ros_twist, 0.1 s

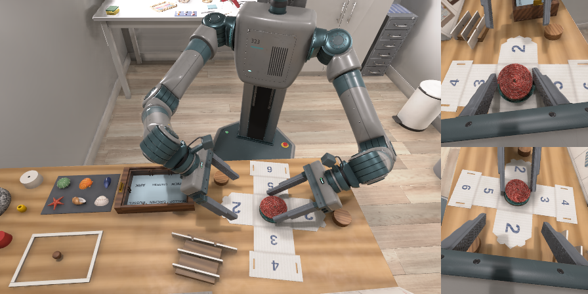R 727 14 73, -14 66 -74, 98 20 0, 116. L 701 136 36, 28 -72 -64, -93 -36 0, 73. Base. Camera 1070 66 667, -64 -17 -75, -28 96 2

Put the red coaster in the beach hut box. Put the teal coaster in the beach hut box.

right_twist: {linear: {x: 0.000, y: 0.000, z: 0.000}, angular: {x: 0.00, y: 0.00, z: 0.00}}
right_gripper: {position: 0.116}
left_twist: {linear: {x: 0.000, y: 0.004, z: -0.009}, angular: {x: 0.00, y: 0.00, z: 0.00}}
left_gripper: {position: 0.068}
cmd_vel: {linear: {x: 0.000, y: 0.000}, angular: {z: 0.00}}
